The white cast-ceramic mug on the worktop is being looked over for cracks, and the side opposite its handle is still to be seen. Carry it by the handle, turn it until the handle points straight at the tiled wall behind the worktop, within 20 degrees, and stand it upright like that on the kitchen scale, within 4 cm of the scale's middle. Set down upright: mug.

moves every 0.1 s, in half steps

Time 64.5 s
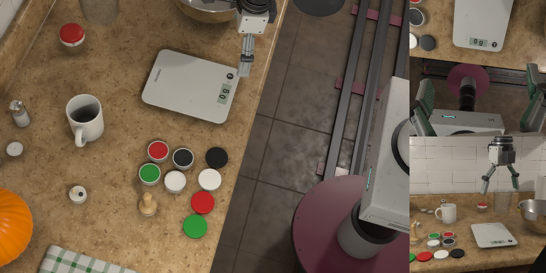C562 R535749436494600505495494600126e657649407

hold
R489500496500496500500
R472500491501488502500
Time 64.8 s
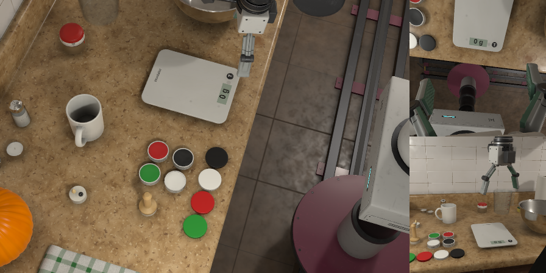C562 R535749436494600505495494600126e657649407

R445502481503478507500
R421502474504466514500
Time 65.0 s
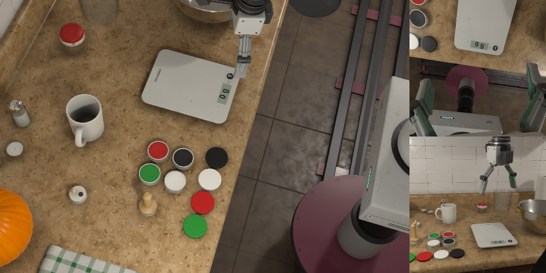C562 R532750435493600505490494599126e655649407

R403504469504460520500
R393506467506456524490
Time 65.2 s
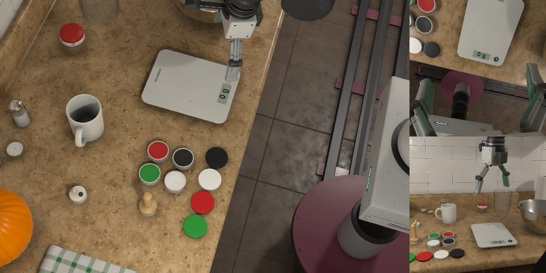C562 R525750432488599506480492598126e651650408

R390508464508454527500
R388510464508454527476
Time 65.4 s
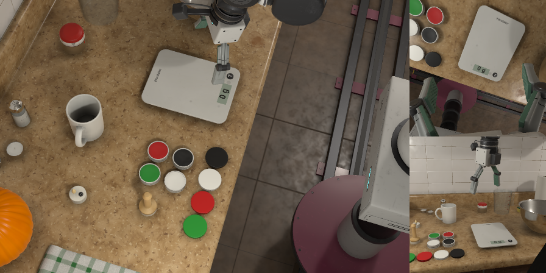C562 R516750429481598506469489594116e647650408

R385512463509452525500
R381514463510452517474
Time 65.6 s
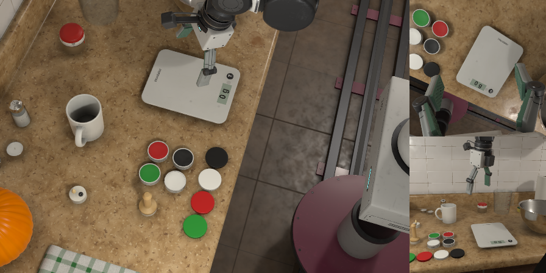C562 R507751426474596505458484589099e643651408

R376518463511450510500
R375522459513448505475
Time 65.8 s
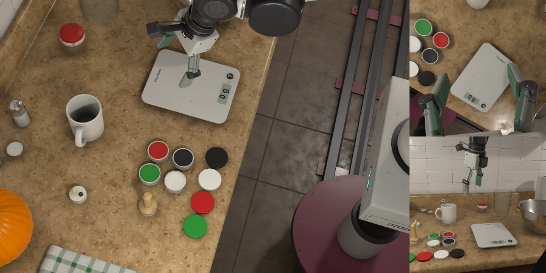C562 R498753423470595504447480582084e636652409

R376526461510448502500
R380530461505448498478
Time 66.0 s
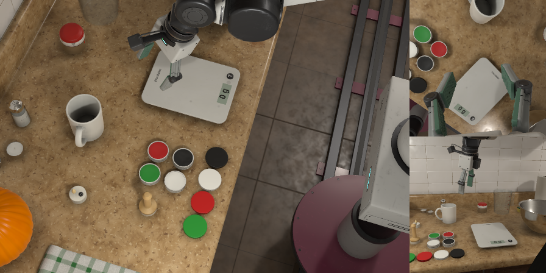C562 R487755420469595503436477573068e626654409

R387532463499450492500
R394534464492452488488
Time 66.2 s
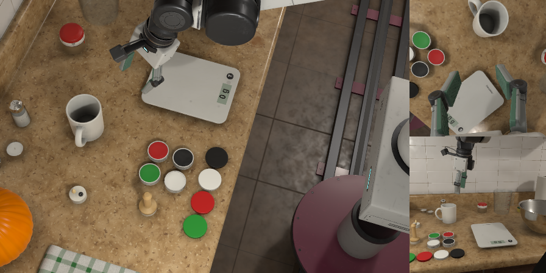C562 R478757417470595499426478563055e617658409

R400536463486452484500
R407538463484452483500
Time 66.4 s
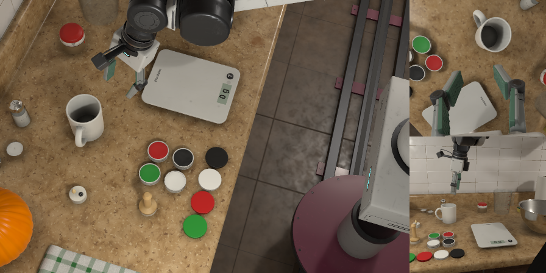C562 R470760414475597493417482553050e607662410

R409544464482452484500
R413550462480454485500
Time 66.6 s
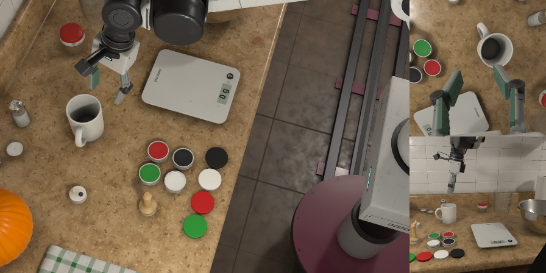C562 R463763411481597485410489542050e597668411

R420554463478456486500
R429560464479458487500
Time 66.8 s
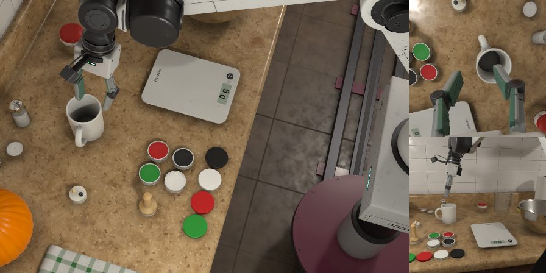C562 R456767408488597478405495531050e587676412

R446558467483462492500
R462552473490470498500
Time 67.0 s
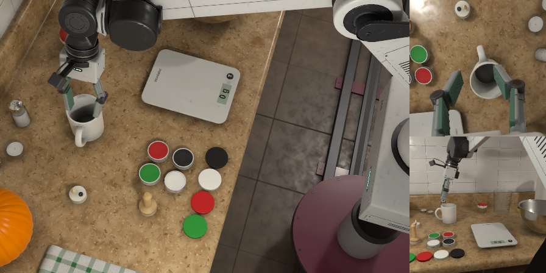C562 R451772405494596472402500521050e579683413

R478536479494480501500
R489520490
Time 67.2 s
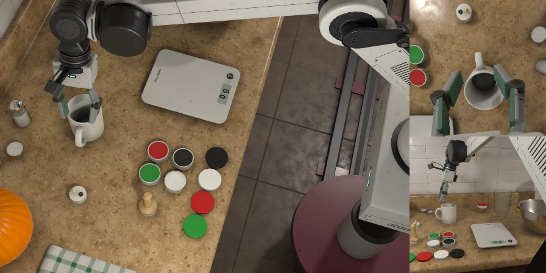C562 R449776403496595470401500513050e575687413

hold
hold
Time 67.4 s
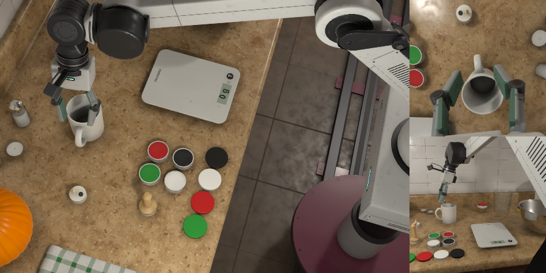C562 R448777403496595469401500512050e574688413

hold
R500508496
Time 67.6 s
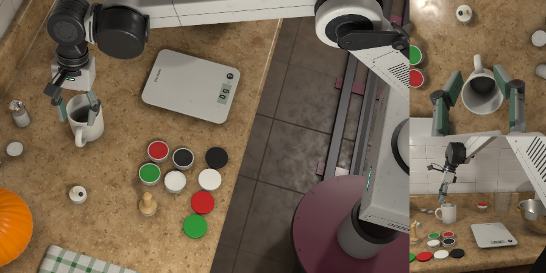C562 R448777403496595469401500512050e574688413

R500518491500500500496
R501534487
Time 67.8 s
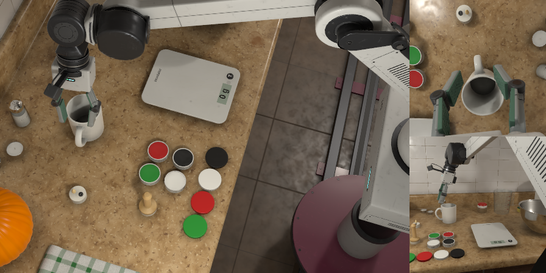C562 R448778402496595469401500512050e574688412

R500546485500498500490
R499550487
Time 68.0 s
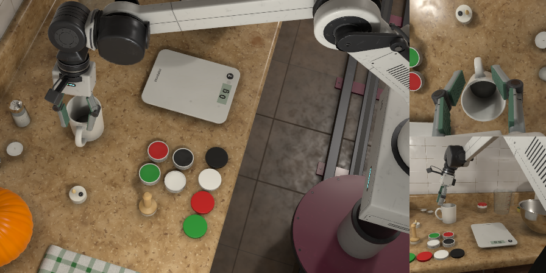C562 R448781401496595469401500512040e573689412

R500548489
R499538494
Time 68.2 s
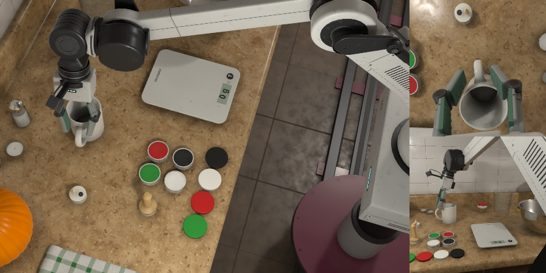C562 R448785400496595469401500511040e572690412

R500526496
R499516498
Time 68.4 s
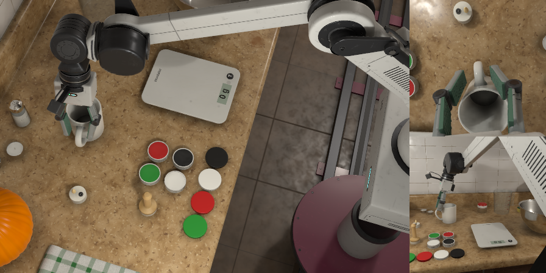C562 R448788400496595469401500511040e572691412

hold
R500502500
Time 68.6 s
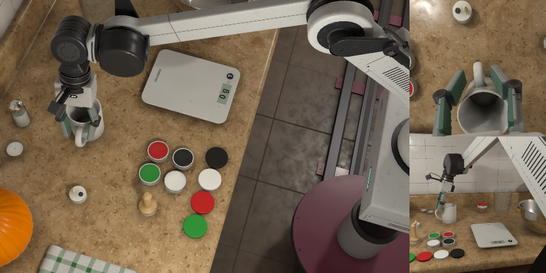C562 R448788400497595469401500511040e571692412

hold
hold
R500500500500500500460
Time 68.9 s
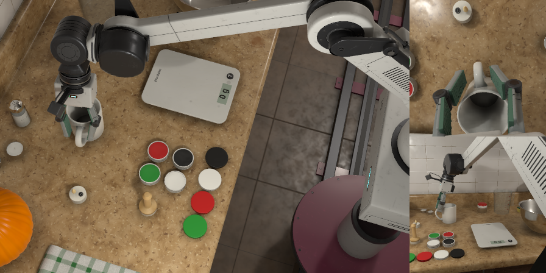C562 R448788400497595469401500511040e571692412

hold
hold
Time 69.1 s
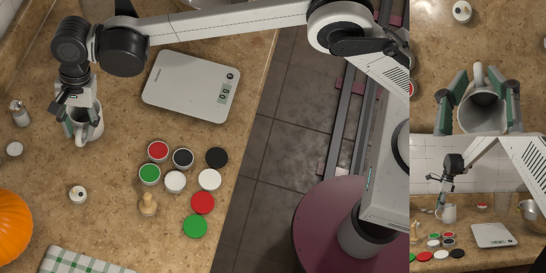C562 R448789400497595469401500511026e571692412

hold
hold
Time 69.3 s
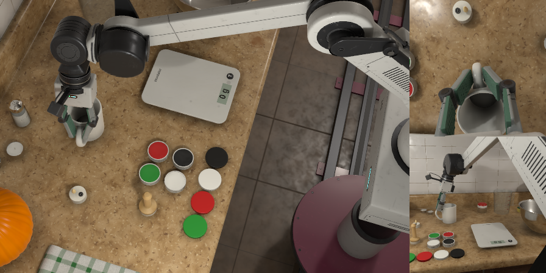C562 R448789399497595469401500511015e571692412

hold
hold
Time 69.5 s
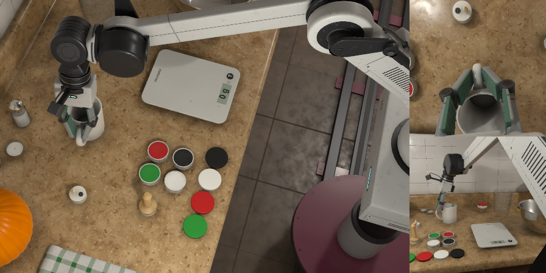C562 R448789400497595469401500511014e571692412

hold
R500492500
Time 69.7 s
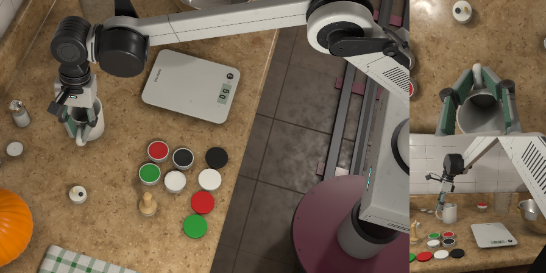C562 R448789400497595469401500511014e571692412

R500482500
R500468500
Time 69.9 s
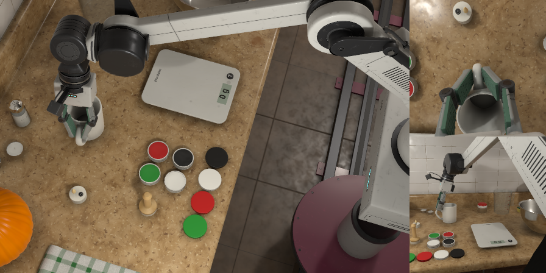C562 R448787400497595469401500511014e572691412

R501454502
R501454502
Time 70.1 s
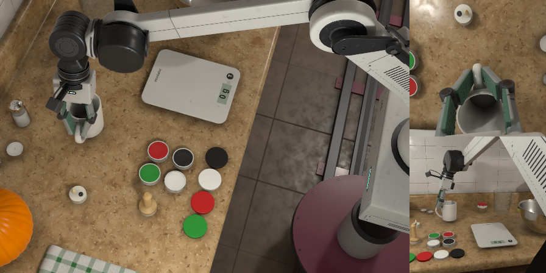C562 R448784400497595469401500511015e572691412

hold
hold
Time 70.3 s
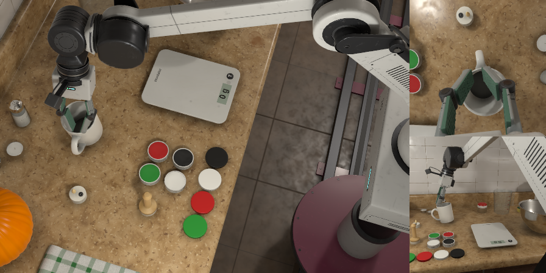C562 R448781400497595469401500511016e573689412

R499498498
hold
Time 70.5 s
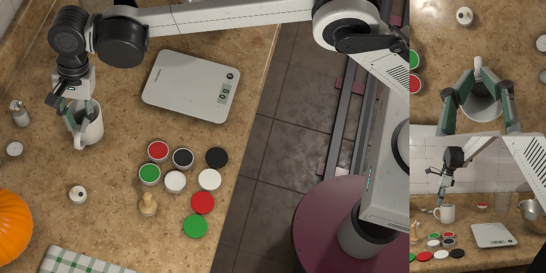C562 R448781400497595469401500511006e573689412

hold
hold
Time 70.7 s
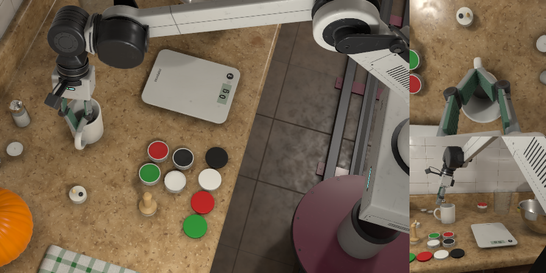C562 R448781400497595469401500511000e573689411

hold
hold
